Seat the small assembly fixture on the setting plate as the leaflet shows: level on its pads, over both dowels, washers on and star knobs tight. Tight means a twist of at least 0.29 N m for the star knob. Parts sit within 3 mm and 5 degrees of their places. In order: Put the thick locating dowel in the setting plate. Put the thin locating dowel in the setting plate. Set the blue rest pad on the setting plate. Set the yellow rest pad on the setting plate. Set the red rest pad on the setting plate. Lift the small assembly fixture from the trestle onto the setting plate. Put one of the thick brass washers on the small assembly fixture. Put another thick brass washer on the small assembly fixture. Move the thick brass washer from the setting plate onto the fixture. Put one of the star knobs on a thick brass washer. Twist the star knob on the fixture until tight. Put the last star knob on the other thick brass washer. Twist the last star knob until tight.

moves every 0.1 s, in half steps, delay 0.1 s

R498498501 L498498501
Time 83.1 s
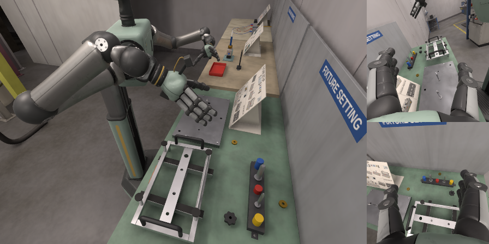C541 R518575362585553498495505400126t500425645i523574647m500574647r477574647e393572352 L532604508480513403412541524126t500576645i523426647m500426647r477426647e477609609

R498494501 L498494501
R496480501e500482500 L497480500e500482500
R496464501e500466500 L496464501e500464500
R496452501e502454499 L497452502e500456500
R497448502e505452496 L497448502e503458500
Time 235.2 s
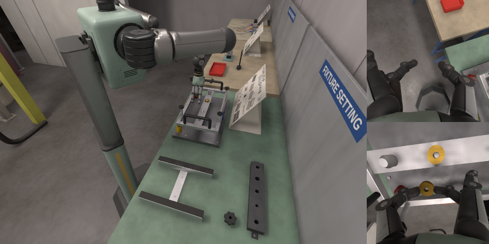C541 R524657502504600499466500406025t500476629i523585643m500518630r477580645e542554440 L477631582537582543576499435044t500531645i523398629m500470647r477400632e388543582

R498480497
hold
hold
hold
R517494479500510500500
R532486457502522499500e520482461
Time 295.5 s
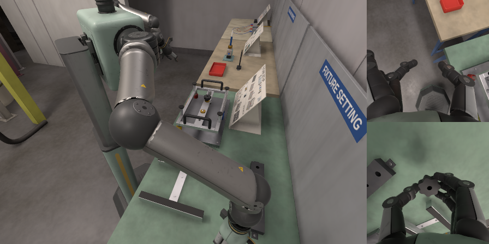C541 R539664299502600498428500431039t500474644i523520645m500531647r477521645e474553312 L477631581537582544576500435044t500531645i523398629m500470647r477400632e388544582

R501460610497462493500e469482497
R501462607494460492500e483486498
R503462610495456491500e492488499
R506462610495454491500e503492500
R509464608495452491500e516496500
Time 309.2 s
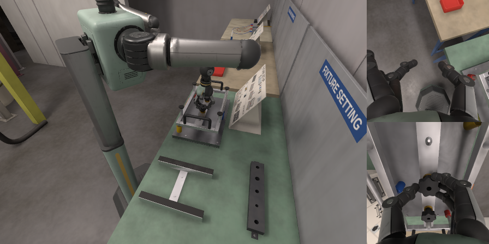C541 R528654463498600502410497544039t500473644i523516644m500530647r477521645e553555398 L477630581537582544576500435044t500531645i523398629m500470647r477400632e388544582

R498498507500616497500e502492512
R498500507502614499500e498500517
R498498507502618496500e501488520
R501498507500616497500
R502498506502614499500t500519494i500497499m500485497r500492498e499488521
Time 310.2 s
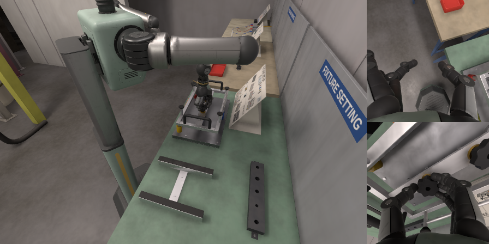C541 R527654464503600500574498567043t500469645i523515644m500530647r477521646e553553404 L477631582537582543576499435044t500531645i523398629m500470647r477400632e388544582

Rt500499500i500505501m500504500r500504500
Rt500495500i500513501m500507500r500510500
Rt500493500i500517501r500510501
Rt500493500i500514501m500503500r500508501
R498498497500492500500t500497500i500508501m500500499r500505501
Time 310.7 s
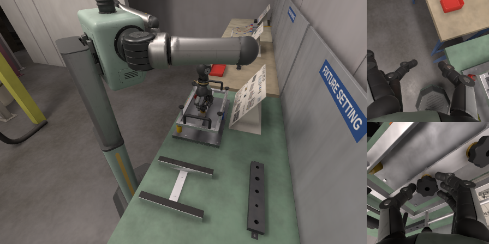C541 R528654465503600500574498567056t500463645i523531646m500536647r477532646e553553404 L477631582537582543576499435044t500531645i523398629m500470647r477400632e388544582

R499498496500450500500t500501500m500498500e500488500
R499498496500406500500
R499498496500388500500
R500498497498384501500e500484497 Le503502500
R500500497498384501500
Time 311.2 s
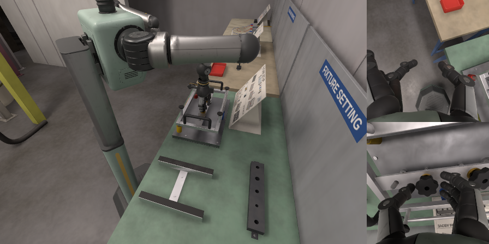C541 R528654464502600502502498600054t500463645i523534646m500534647r477534647e553550403 L477631581537582543576499435044t500531645i523398629m500470647r477400632e388544582

R500500497500384500500e500482497
R500500497500384500500
R502498499498384501500
R500498497498386501500e499480506
R499498498500386503500
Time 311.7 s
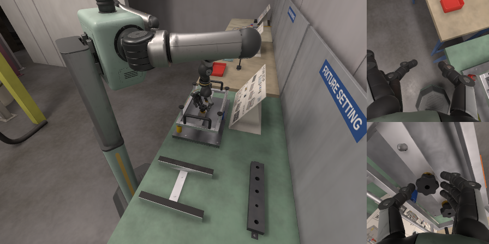C541 R528654465500600503417498556053t500463645i523534646m500534647r477534647e553545403 L477631581537582544576500435044t500531645i523398629m500470647r477400632e388544582

R500498500501384502500
R500498500500384500500e497482518
R500498500500384500500
R499498498500386500500e499496511
R499498498498384501500
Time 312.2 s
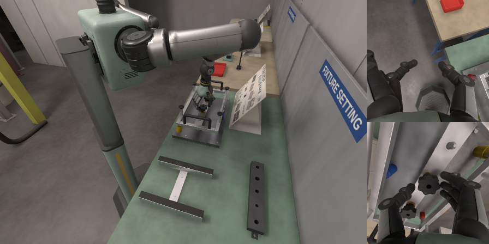C541 R528654465497600501419498441053t500463645i523534646m500534647r477534647e552541406 L477631581537582543576499435044t500531645i523398629m500470647r477400632e388544582

R498500497498384501500
R499500498500384500500e498500514
R497498500500384500500
R498498497500386500500
R498498497500384500500e499506508
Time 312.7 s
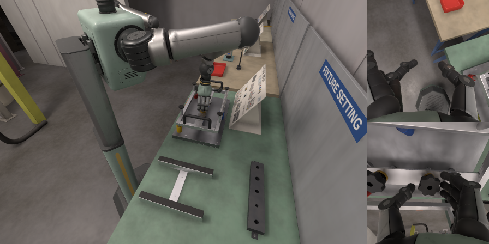C541 R528654465498600498506498400053t500463645i523534646m500535647r477534647e551539411 L477631581537582543576499435044t500531645i523398629m500470647r477400632e388544582

R498498497498382501500
R499500496498384501500
R499500498500386500500e499506506
R498498497498384501500t500502500i500499500m500498500r500498500
R499498496498384501500t500505500i500495500m500495500r500494500
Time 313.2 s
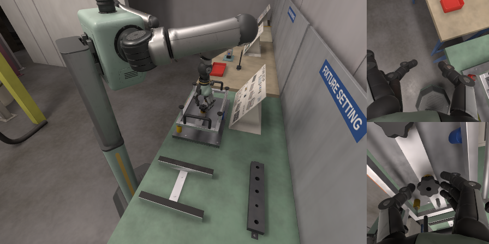C541 R527654465501600497592497460053t500463645i523534646m500534647r477534647e551539412 L477631582537582543576499435044t500531645i523398629m500470647r477400632e388544582

R500498497501390502500t500508500i500492500m500492500r500491500
R499498496500432500500t500511500i500489500m500489500r500489500
R498498497500478500500t500507500i500495500m500495500r500494500
Rt500499500i500495500m500500499r500495500
R500500497t500506498i500499499m500495498r500498499
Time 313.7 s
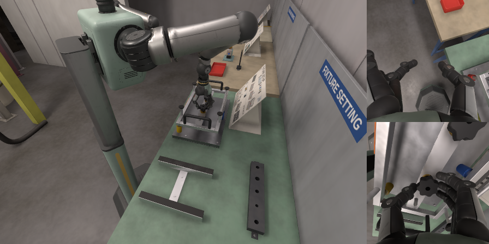C541 R527654465503600498597498523042t500469646i523525646m500529647r477524647e551537413 L477631581537582543576499435044t500531645i523398629m500470647r477400632e388544582

Rt500516495i500494498m500489497r500493497
Rt500526491i500490497m500485497r500489496
R501500494t500528490i500489497m500484496r500488496
Rm500482496
Rm500481495r500488497
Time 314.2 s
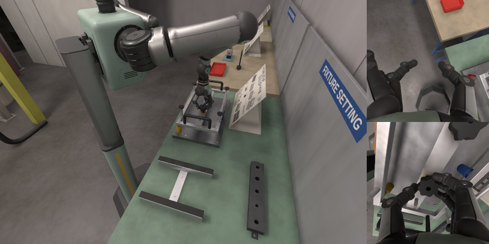C541 R527654465503600498597498523039t500472644i523515644m500529647r477521646e551537413 L477631582537582543576499435044t500531645i523398629m500470647r477400632e388544582

Ri500497499
hold
hold
R502498496500550500500
R503500498500600500500
R503500498502618499500
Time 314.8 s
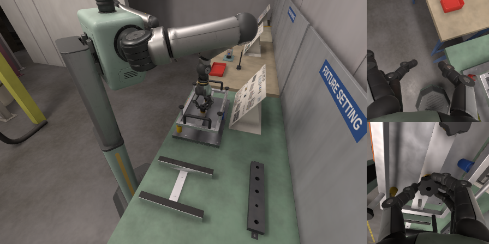C541 R527654465501600497597498475039t500472644i523515644m500529647r477521646e551539412 L477631582537582543576499435044t500531645i523398629m500470647r477400632e388544582

R502500496502616499500
R502500496502614499500e503518490
R499500496502616499500
R499500496502616499500
R498500497501616502500
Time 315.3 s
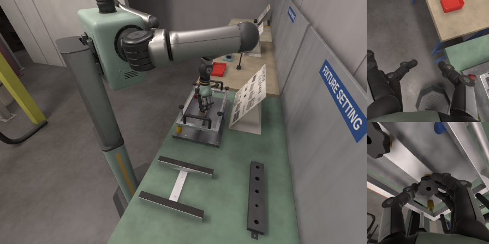C541 R528654465498600497520497402039t500472644i523516644m500529647r477521646e552545408 L477631582537582543576499435044t500531645i523398629m500470647r477400632e388544582

R498500497503616500500e502518483 Le503502500
R496500498502614499500
R496500498502614499500
R496500498502618499500
R496500501502618499500
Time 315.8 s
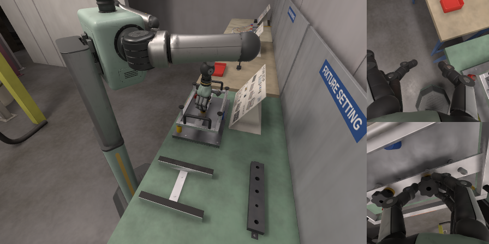C541 R529654464497600500422497438039t500472644i523516644m500529647r477521646e553551402 L477631581537582544576500435044t500531645i523398629m500470647r477400632e388545582

R496500501502616499500e500518490
R496500501502616499500
R497500502502616499500
R497500502503618498500e499512496
R497500502502616496500
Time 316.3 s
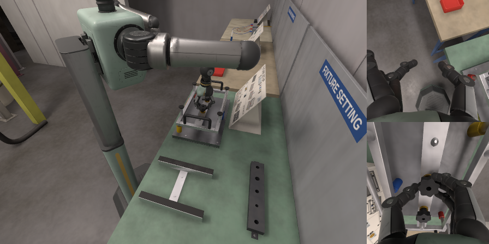C541 R528654463498600503405497532039t500472644i523516644m500529647r477521646e553555398 L477631581537582544576500435044t500531645i523398629m500470647r477400632e388545582

R498500504500616497500e502492509
R498500504502616499500
R498500504500618497500e502498512
R501500504500618497500e499488521 Le508492501
R501500504500614497500
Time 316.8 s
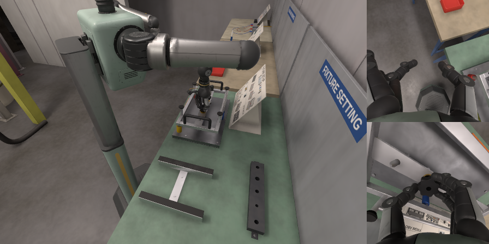C541 R527654464502600502497498600039t500472644i523515644m500529647r477520646e553554400 L477631581537582544576500435044t500531645i523398629m500470647r477400632e388544582

R502500503500618497500t500519494m500485497r500492498e500486523
R501500502502618499500t500507498i500499499m500495499r500497499e499484524
R503500500500608500500t500499500i500501500m500501500r500501500
R503498500500568500500
Ri500502500m500501500r500501500
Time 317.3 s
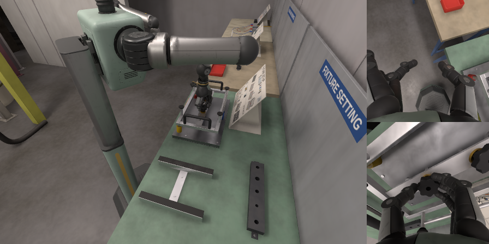C541 R527654464503600500574498567043t500469645i523516644m500530647r477522646e553553403 L477631582537582543576499435044t500531645i523398629m500470647r477400632e388544582

Rt500501500m500501500r500501500
R500500497500500500500t500499500i500505501m500503500r500503500
Rt500494500i500513502m500506500r500510500
Rt500492500i500520502m500506500r500512500
Ri500518502m500504500
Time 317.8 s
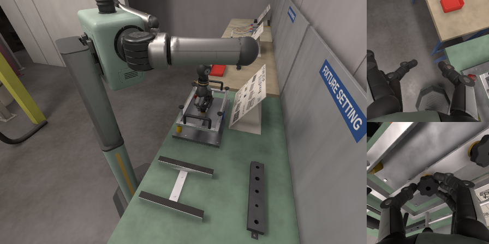C541 R528654464503600500574498567052t500465645i523527645m500535647r477530646e553553404 L477631582537582543576499435044t500531645i523398629m500470647r477400632e388544582

R500498497500474500500t500497500i500508501m500501500
R500498497500426500500t500501500m500499500e500486500
R499498498500394500500m500498500
R498498497500386500500t500501500
R499498496500384500500e500484497
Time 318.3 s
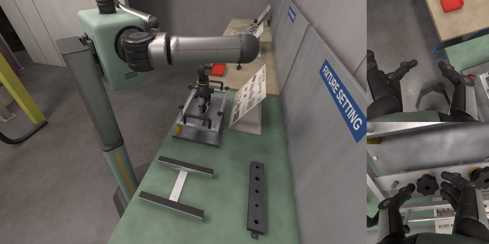C541 R528654464503600502502498600054t500463645i523535646m500535647r477534646e553551403 L477631581537582543576499435044t500531645i523398629m500470647r477400632e388544582

R502500496498384501500
R502498499498384501500
R500500500500384503500e500484503
R500498497501384502500
R500498500500382500500
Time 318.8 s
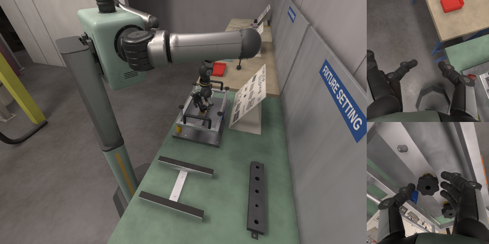C541 R528654464499600503417497556054t500463645i523535646m500535647r477535646e553546402 L477631582537582544576500435044t500531645i523398629m500470647r477400632e388544582

R499500498500386500500e499482511
R500498500500384500500
R500498500498384501500
R499498498498384501500
R499498498500384500500e499496511
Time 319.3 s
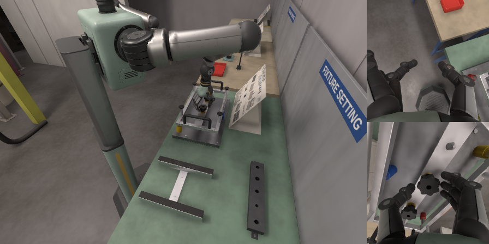C541 R528654464497600500419498441054t500463645i523535646m500535647r477535646e552541406 L477631582537582543576499435044t500531645i523398629m500470647r477400632e388544582

R499498498500386500500
R498500497498386501500
R499498498498384501500e498504514
R497498500500382500500
R498500497500384500500
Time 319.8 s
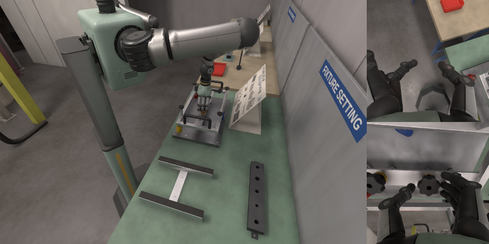C541 R528654465498600497505497400054t500463645i523535646m500535647r477535646e552541410 L477631581537582543576499435044t500531645i523398629m500470647r477400632e388544582

R499498498500384500500e499500511
R498498497498382501500
R498500497500384503500
R498500497500386503500e500508500
R499498496500384500500t500503500i500497500m500496500r500497500
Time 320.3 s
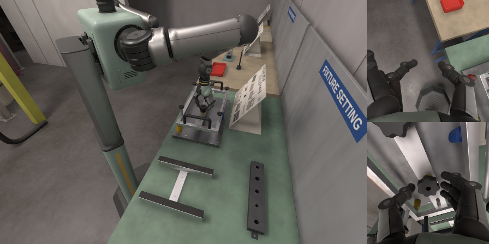C541 R528654465501600497591498459054t500463645i523535646m500535647r477535646e551540411 L477631582537582543576499435044t500531645i523398629m500470647r477400632e388544582

R499498496500382500500t500507500i500493500m500493500r500493500
R499498498500410500500t500510500i500490500m500490500r500490500
R498500497500458500500t500511500i500489500m500490500r500489500
R500498497500490500500t500506499i500498500m500497499r500499500
Rt500515495i500496498m500492497r500497498
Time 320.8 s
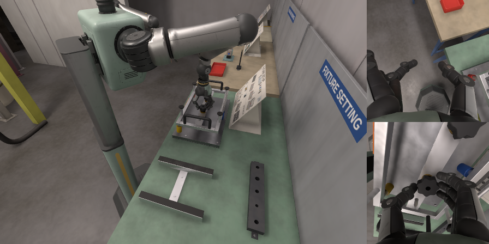C541 R527654464503600498598498522042t500470645i523525646m500529647r477525646e551538412 L477631582537582543576499435044t500531645i523398629m500470647r477400632e388544582

Rt500524490i500493497m500486495r500493497
R500498497500528500500t500525490i500492497
R502498499502574499500t500526490i500491498m500481495r500491498
R504498499502606499500t500525491m500479495
R504498499502618499500i500494499e504518489
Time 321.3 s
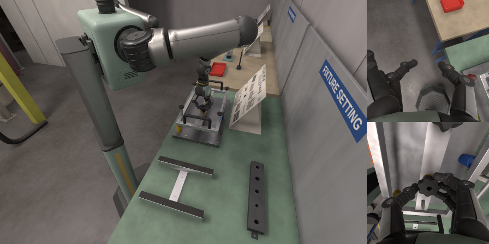C541 R527654464501600497594498465039t500473644i523519644m500530646r477521644e551541411 L477631582537582543576499435044t500531645i523398629m500470647r477400632e388544582

R503498498502618499500i500495499
R503498498500620500500
R502498496500620500500
R502498496502618499500e503516482
R500498497502618499500
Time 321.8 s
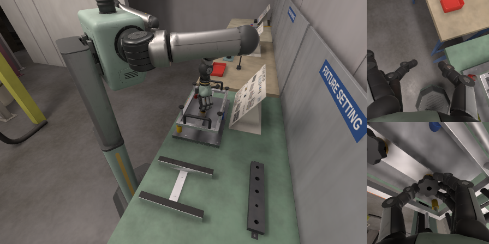C541 R528654465498600497519497402039t500473644i523519645m500530647r477521645e552547407 L477631582537582543576499435044t500531645i523398629m500470647r477400632e388544582

R499498496502614499500
R499498496502614499500
R498498497502618499500e502516483
R498498497502616499500
R496498498502616499500
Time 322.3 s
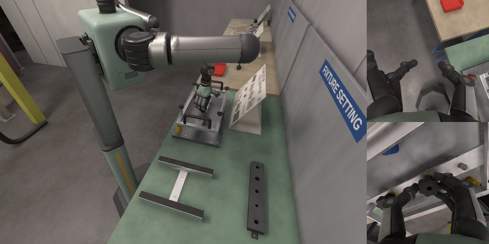C541 R529654464497600500421497439039t500473644i523519645m500530647r477521645e553552402 L478631581537582543576500435044t500531645i523398629m500470647r477400632e388544582

R496498498502616499500
R494498499502614499500e500512490
R494498499502618499500
R496498501500618497500
R494498502500614497500e500496510
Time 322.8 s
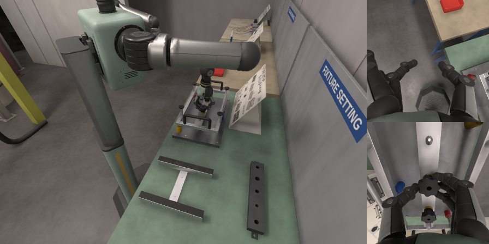C541 R528655463499600503415497553039t500473644i523519645m500530647r477521645e553556398 L477631581537582544576500435044t500531645i523398629m500470647r477400632e388544582

R495498504502614496500e502488512
R497498502500616497500
R497498502500618497500e501492517
R498498504500618497500e500486526
R498498504500614497500e502482522
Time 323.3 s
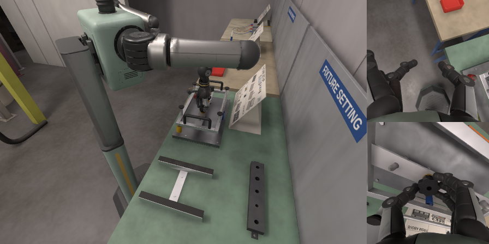C541 R528655463502600502499498600039t500473644i523519644m500530647r477520645e553554401 L477631581537582544576500435044t500531645i523398629m500470647r477400632e388544582

R500498503502616499500t500513497i500497499m500489498r500496499e499486521
R501498504502618499500t500501500i500500501m500500501r500500501
R501498502500592500500t500499500i500501500m500501500r500501500
R501498502499544498500m500501500
Ri500502500m500501500r500501500
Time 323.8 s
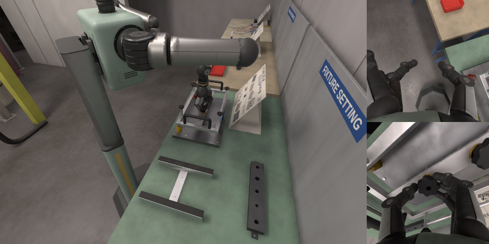C541 R528655464503600500574498567044t500470645i523520645m500531647r477521645e553554403 L477631581537582544576500435044t500531645i523398629m500470647r477400632e388544582

R500498500500500500500t500501499i500502500m500502500r500502500
Rt500497499i500506500m500505500r500506500
Rt500494500i500512501m500506500r500511501
Rt500494500m500504500
Ri500509501m500501499r500507501
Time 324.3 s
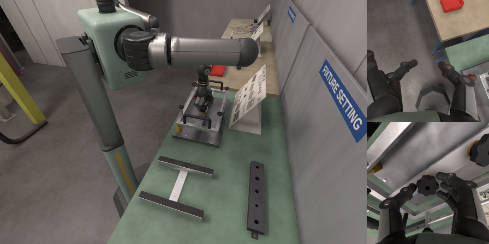C541 R528654464503600500574498567055t500464645i523531646m500536647r477531646e553554404 L477631581537582543576499435044t500531645i523398629m500470647r477400632e388544582

R499500496500474500500t500499500m500498499r500504501
R499500496500426500500i500503501m500498500e500488500
R499498496500394500500
R500498497498386501500r500501500
R500498497498384501500e502484496
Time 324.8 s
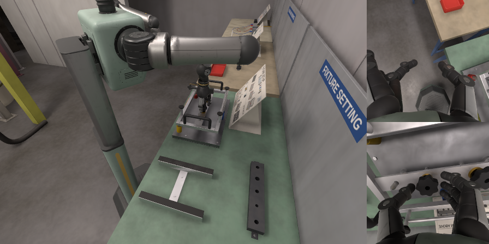C541 R528655464503600501515498599053t500463645i523535647m500535647r477534647e553552403 L477631581537582543576499435044t500531645i523398629m500470647r477400632e388544582

R500498497501382502500
R500500497500384503500e500484497
R500500497498384501500
R500498500500384500500e499482508
R499498498500384500500
